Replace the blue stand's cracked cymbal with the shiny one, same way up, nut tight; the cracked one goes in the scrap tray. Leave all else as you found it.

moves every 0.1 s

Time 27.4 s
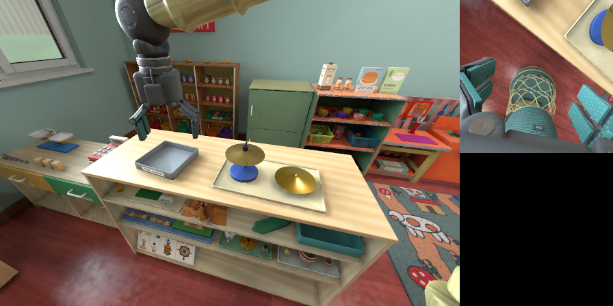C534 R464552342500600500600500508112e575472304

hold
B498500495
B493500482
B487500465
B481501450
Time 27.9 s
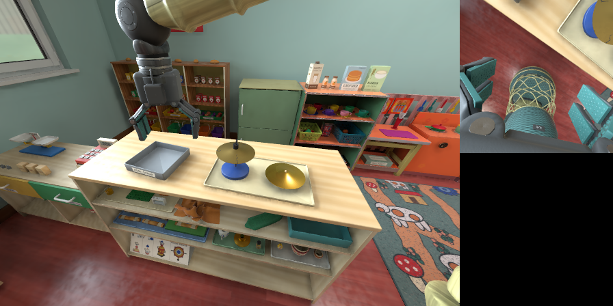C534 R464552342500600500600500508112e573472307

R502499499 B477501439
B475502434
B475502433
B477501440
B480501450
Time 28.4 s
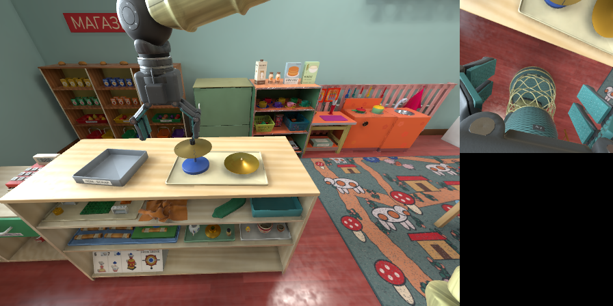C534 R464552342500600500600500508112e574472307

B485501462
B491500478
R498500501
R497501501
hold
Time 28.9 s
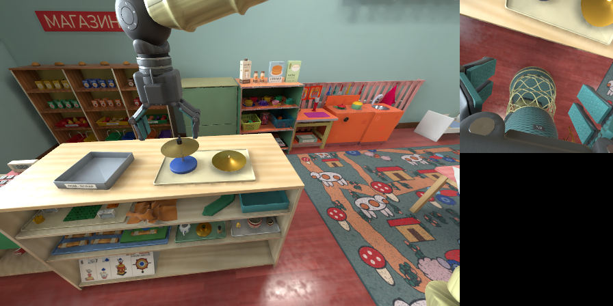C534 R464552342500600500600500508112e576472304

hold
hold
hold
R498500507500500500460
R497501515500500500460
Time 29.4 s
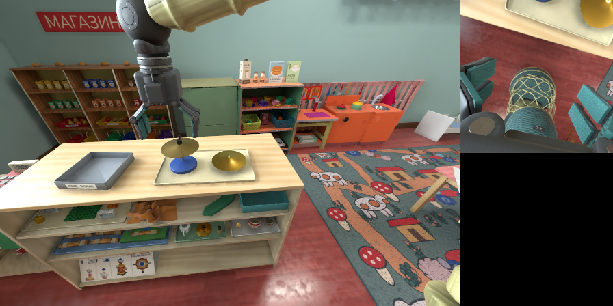C534 R463552344500600500600500508109e575472305

R494503527500500500460
R491506536500501500460e486511519
R490508543500501500476e484514524
R490510547e482515524
R490513547e480516524
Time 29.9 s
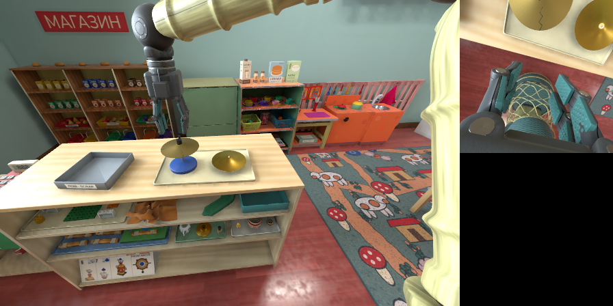C534 R458556365500600499600500508054e567478315

R489516546501501500500e480518524
R490519546e480519524
R490521545e480520523
R490523543e480522523
R491525542501501500500e481523522
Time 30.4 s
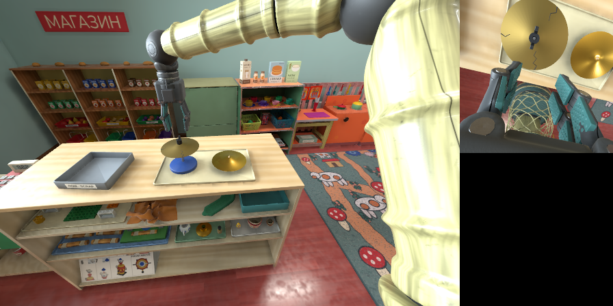C534 R453567389500600499600500507054e556489328

R491525539e481522520
R492523534e483521518
R494518525
R496511516
R498504507
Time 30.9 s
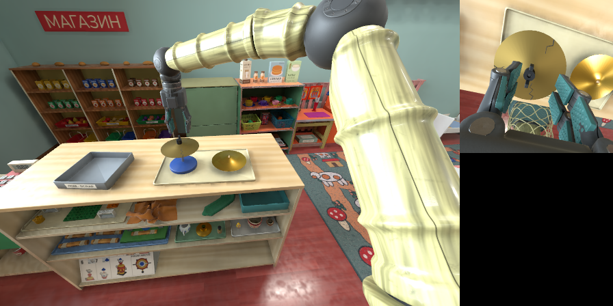C534 R450576403500600499600500506054e547499337

hold
R500500500
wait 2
R498503498
R497508497
R495515496500499500500
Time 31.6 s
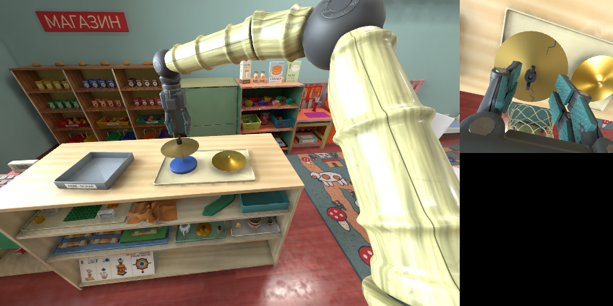C534 R449578403500600500600500506054e547500337

R494519496
R495521497e498507505
R497519498e500508506
R499515498500499500500
R499509499
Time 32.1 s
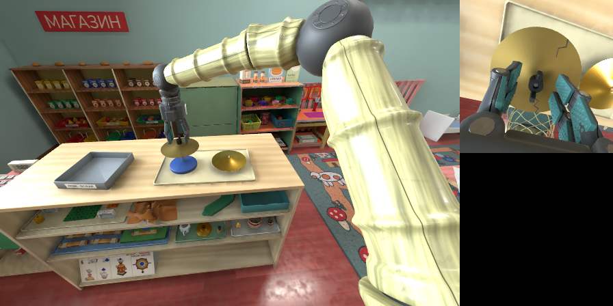C534 R447588402500600500600500507054e546503339

R499503500
R500501500
hold
hold
hold
hold
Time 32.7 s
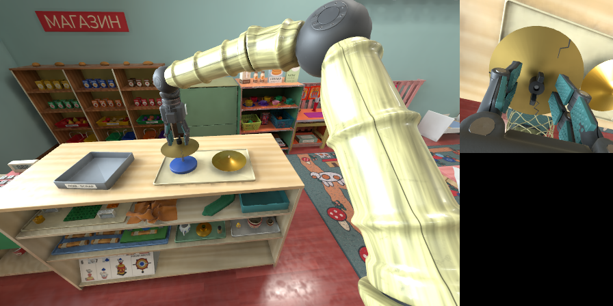C534 R447589402500600500600500508054e545503340

R500499500500499500460
R500499500500498500460
R500500500500498500460
R500500500500498500464
R500500500500498500500
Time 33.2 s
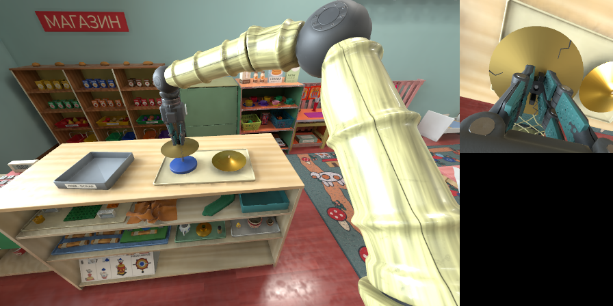C534 R447589402500600500599500511017e546504340

R500500500500494500500
R500500500500478500500
R500500500500460500500e512515512
R500500500500449500500
R500500500500446500500e513521514
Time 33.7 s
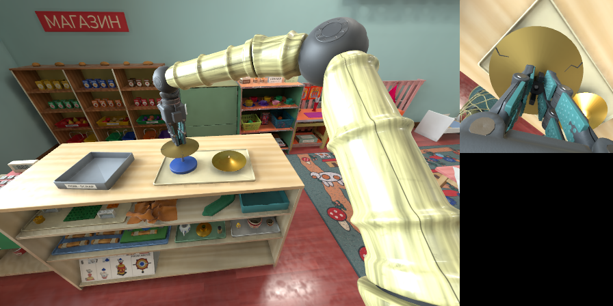C534 R447589401500600500581500558017e549509344

R500500500500445500500
R500500500499444500500e510521513
R500500500499445500500
R500500500499446500500e508520511
R500500500500447500500
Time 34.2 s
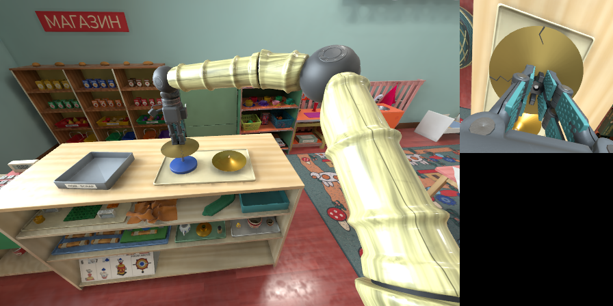C534 R447589402500600500482500598017e555519350

R500500500500447500500e506520510
R500500500500447500500
R500500500499447500500e505518509
R500500500499447500500
R499500500500446500500e503516507
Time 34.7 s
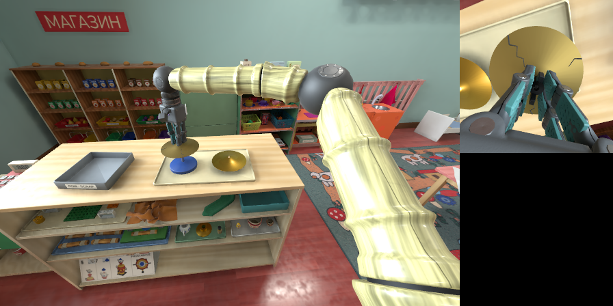C534 R447589402500600500408500539017e557528355

R499500500500447500500
R499500500500447500500e502516506
R499500500500447500500
R499500500500446500500e501515506
R499500500500446500500
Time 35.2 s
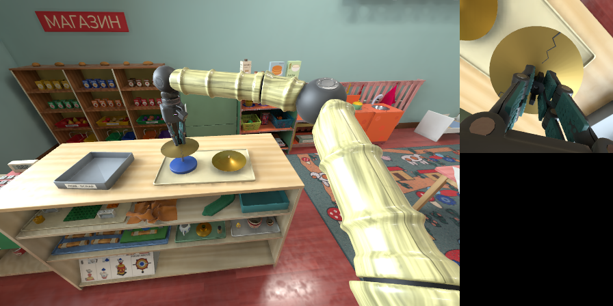C534 R447589402500600500418500443017e559536358

R499500500500446500500e501514505
R499500500500455500500
R499500500500476500500
R499500500500493500500
hold
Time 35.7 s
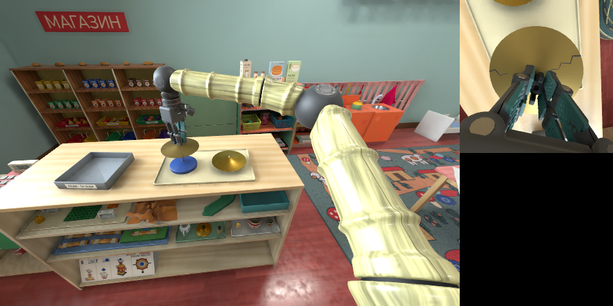C534 R447589402500600500457500410017e559540359

hold
R499500500500501500537
R499500500500506500500
R499500499500524500500e499497499
R499500499500543500500
R500500499500552500500e499488496
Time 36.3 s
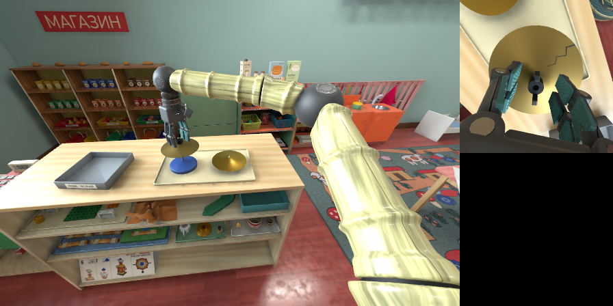C534 R447589402500600500429500430054e558538359

R500499500500553500500
R500500500500553500500e499487495
R500499500500553500500
R500500499500553500500e498486494
R500499500500553500500e498487494
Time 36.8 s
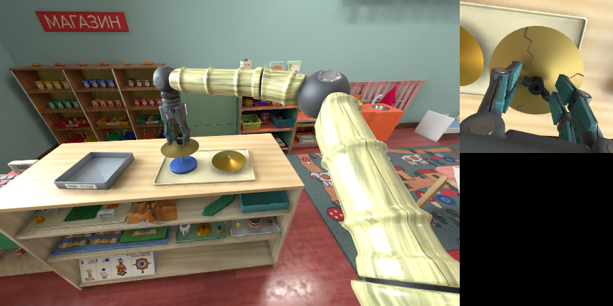C534 R447589402500600500402500521054e558531356

R500500500500553500500
R499499500500553500500e496484493
R499499499500553500500
R500500500500554500500e496484492
R500500500500553500500
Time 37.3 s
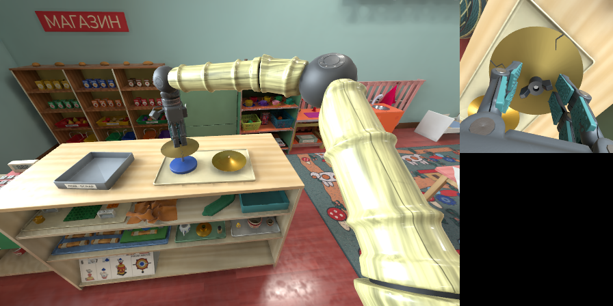C534 R447589402500600500465500594054e555522352

R500499500500553500500e495484491
R500499500500554500500
R500499500500555500500e492482490
R500499499500555500500
R500500500500555500500e490481488
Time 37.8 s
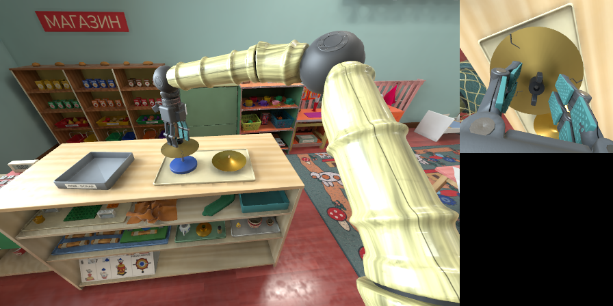C534 R447589402500600500562500579054e551512346

R500499500500555500500
R500500500500556500500e487481486
R500499500500556500500
R500499500500555500500e485481485
R500499500500556500500
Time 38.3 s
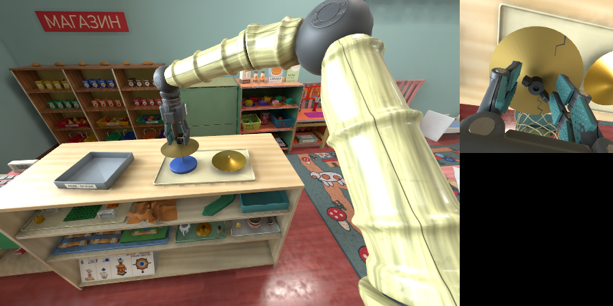C534 R447589402500600500599500486054e544501338

R500500499500556500500e482482483
R500499499500555500500
R500499500500555500500e478483481
R500499500500555500500
R500500500500556500500e475485479
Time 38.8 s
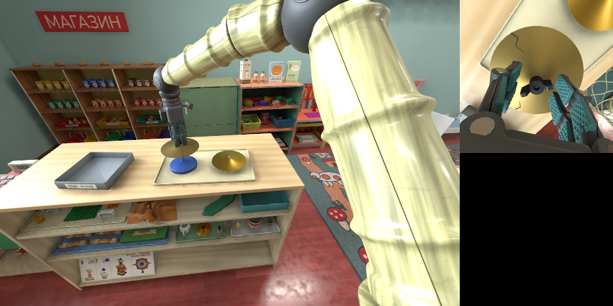C534 R447589402500600500538500407054e533492328

R500500500500556500500
R500499500500555500500e472489479
R500499500501545500500
R500499500500523499500
R500500500500506499500
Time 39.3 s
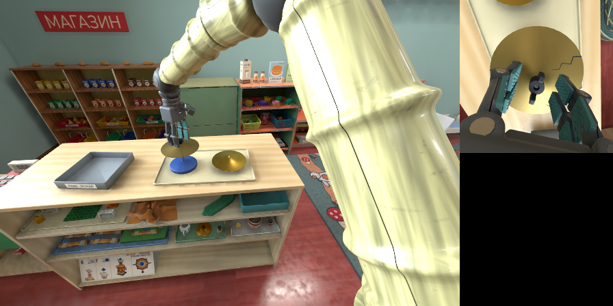C534 R447588402500600500457500410054e521487318

R500500500500501500500
R500500499
hold
hold
R500500500500499500460
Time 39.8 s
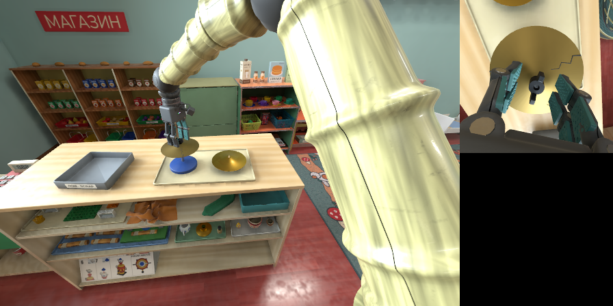C534 R447589402500600500456500410054e520487318

R500499500500494500460
R500500500500476500460e516504511
R500500500500457500472
R500501500500447500500e528512522
R500501500500444500500
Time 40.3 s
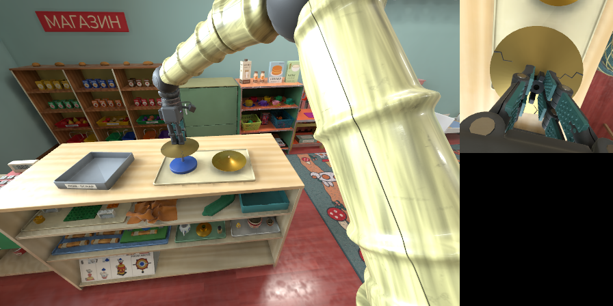C534 R447588402500600500509500400017e529489324

R500501500499444500500e528517523
R500501500499444500500
R499501500499444500500e524519522
R499501500499444500500
R499501500499444500500e521522520
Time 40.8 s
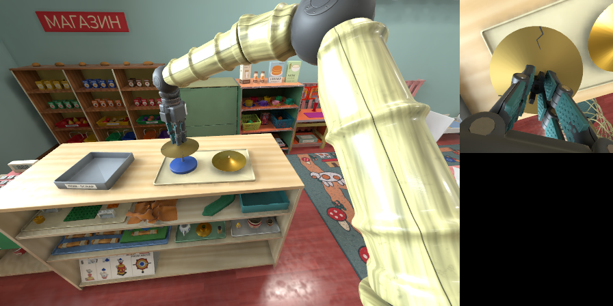C534 R447588401500600500591500458017e541498335

R499501500499444500500
R499501500499444500500e517522518
R499501500499444500500
R499501500499444500500e514523516
R499501499500444500500
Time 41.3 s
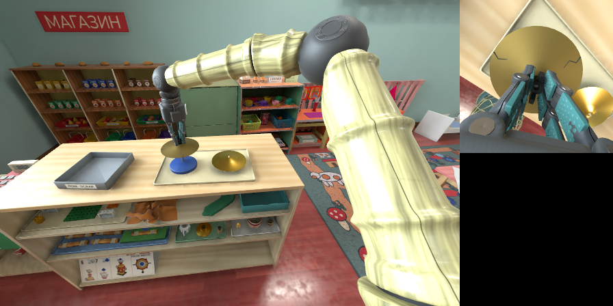C534 R447588402501600500582499558017e550509344

R499501499499444501500e512522514
R499501499499444500500e510523514
R499501499499445500500
R499501499499446500500e508520511
R499501499499447500500
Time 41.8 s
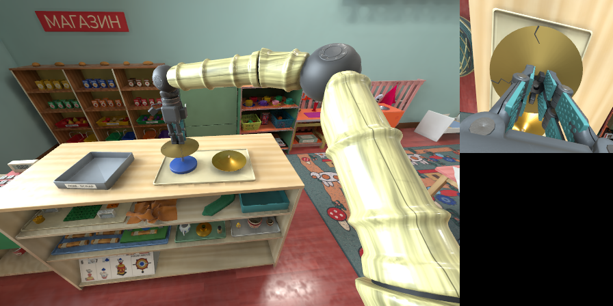C534 R447588402500600501492500600017e555520351

R499501499499447500500e506520510
R499501499499446500500
R499501499499447500500e504518508
R499501499499447500500
R499501499499447500500e503518508
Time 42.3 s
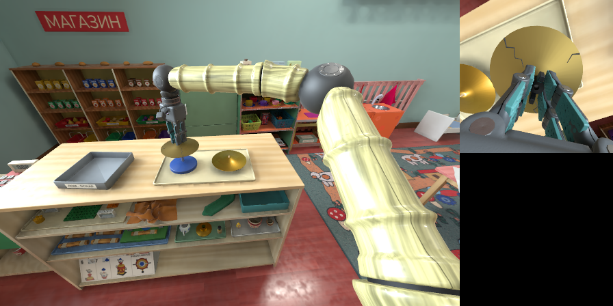C534 R447588402500600501417500556017e557528355

R499501499500447500500
R499501499500446500500e501516507
R499501499500447500500
R499501499500447500500e500515506
R499501499500447499500
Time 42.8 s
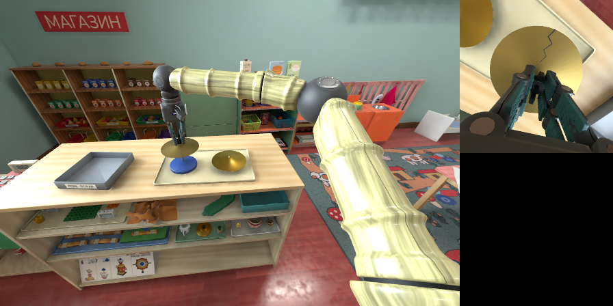C534 R447588402500600500412500452017e559537358

R499501499500447500500e500514505
R499501499500455500500
R499501499500475500500
R499501499500492500500
hold
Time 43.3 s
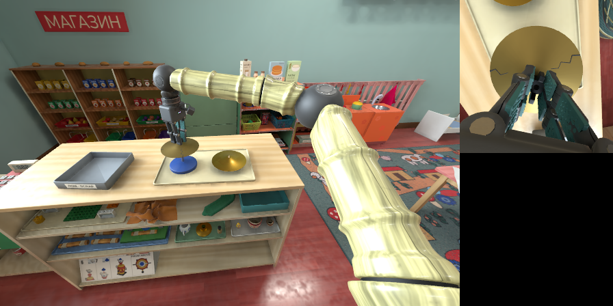C534 R447588402500600500457500410017e559540359

hold
R499501499500502500537
R499501499500506500500e499502501
R499501499500524500500
R500500500500543500500e499491497
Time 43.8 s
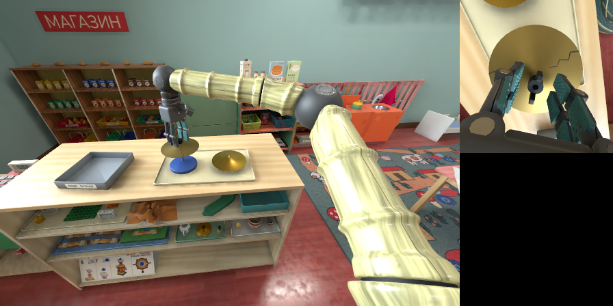C534 R447588401500600500450500414048e559540359

R500499499500552500500
R500499500500553500500e499488496
R500500500500553500500
R500500500500553500500e498487495
R500499499500553500500
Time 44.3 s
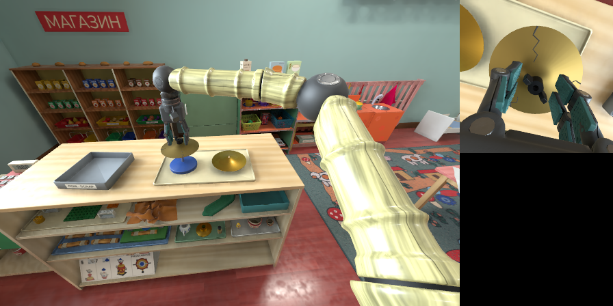C534 R447589402500600500400500492054e558533357

R500499500500553500500e498487494
R499499500500553500500
R499500500500553500500e497487494
R500499500500553500500
R501500500500553500500e497484492
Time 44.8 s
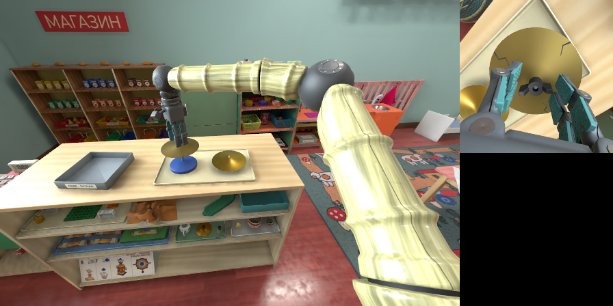C534 R447588401500600500447500585054e556525353

R500499500500554500500
R500500500500553500500e495483491
R500499500500554500500
R500500499500554500500e493482490
R499499499500555500500
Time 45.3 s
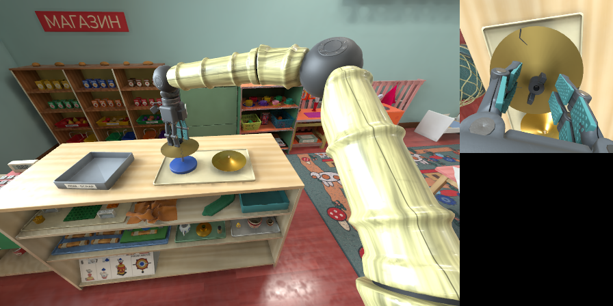C534 R447588401500600500544500590054e553515348

R500499500500556500500e491482488
R501499500500556500500
R500500500500556500500e488481487
R499499500500555500500
R500500500500556500500e485481485
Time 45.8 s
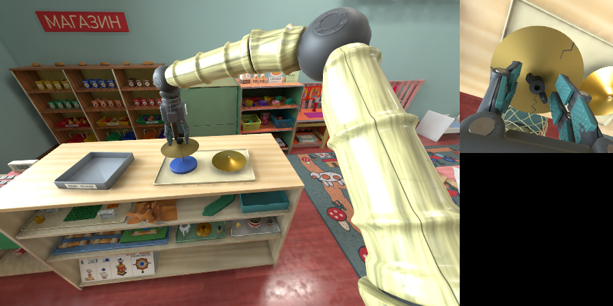C534 R447588401500600500600500507054e547504340

R500499500500556500500
R500499500500556500500e482481482
R500499500500556500500
R500500500500555500500e479483481
R500499500500555500500e478484481
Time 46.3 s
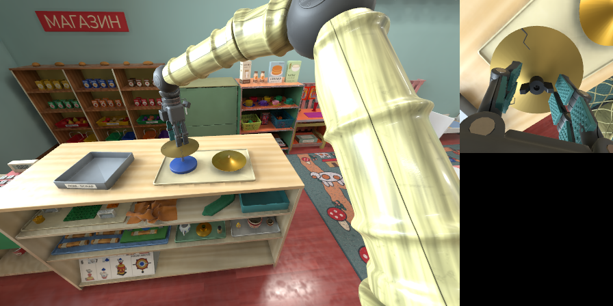C534 R447588402499600500556500417054e536494331

R500499500500556500500e476485480
R500499500500556500500
R500500499500555499500e473487479
R500499499500545499500
R500500500501523500500
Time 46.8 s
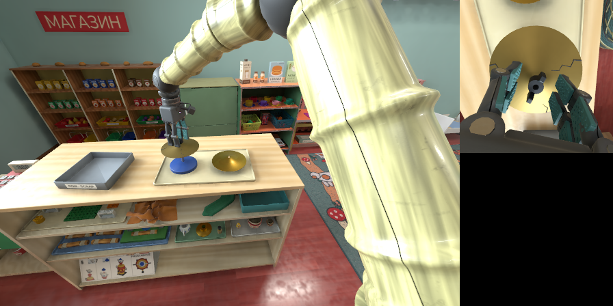C534 R447588401500600500462500408054e523487320

hold
R501500500500500500500
hold
R499500500500499500460
R499500500500499500460
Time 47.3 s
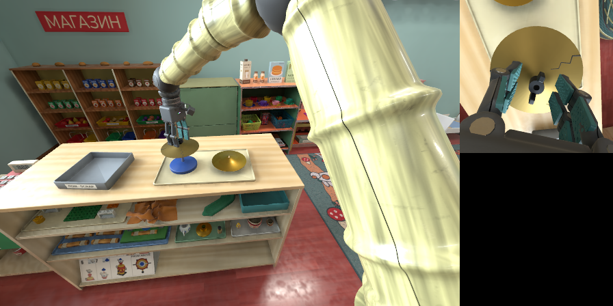C534 R447588402500600500457500410054e522487319

R500500500500489500460
R501500500500468500467e518507513
R501500500500452500500
R500500500500445500500e528514522
R500500500500444500500
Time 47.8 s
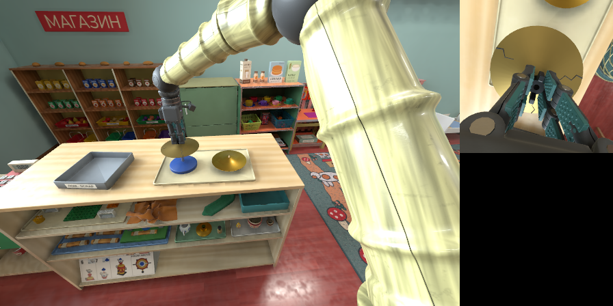C534 R447588402500600500517500402017e531491326

R500500500500444500500e527517523
R500500500499444500500
R500500500499444500500e523520521
R500500500500445500500
R500500500500444500500e518521519
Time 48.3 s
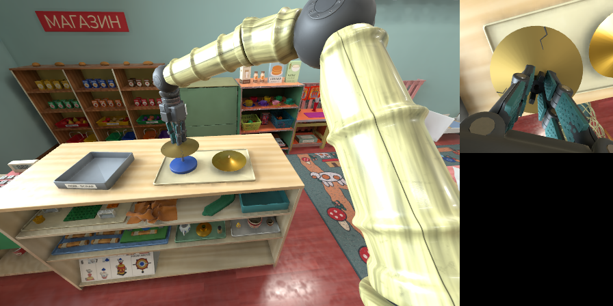C534 R447588401500600500594500466017e543500337

R500500500500444500500
R500500500500444500500e515522517
R499500500500444500500
R499500500500445500500e511521515
R499500500500445500500
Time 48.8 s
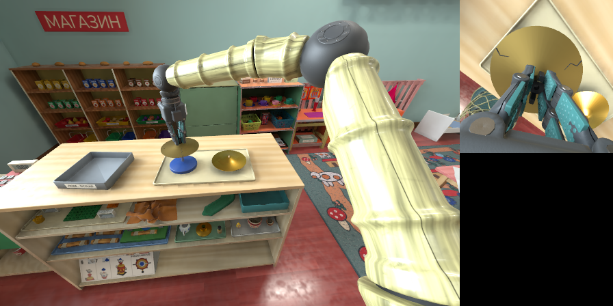C534 R447588402500600500576500564017e551511345

R499500500500444500500e509521513
R499500500500444500500
R499500500500446500500e507520511
R499500499500447500500
R499500499500446500500e505518510
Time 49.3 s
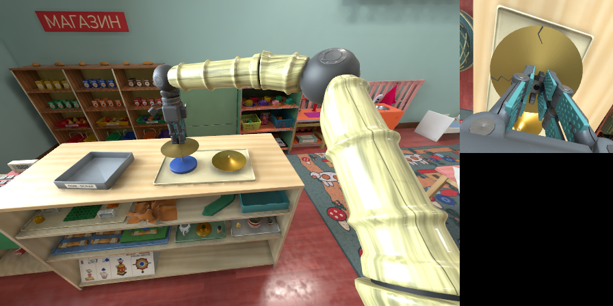C534 R447588402500600500495500600017e555521351

R499500499500446500500
R499500499500447500500e504517508
R499500499500447500500
R499500499500446500500e503517507
R499500499500447500500
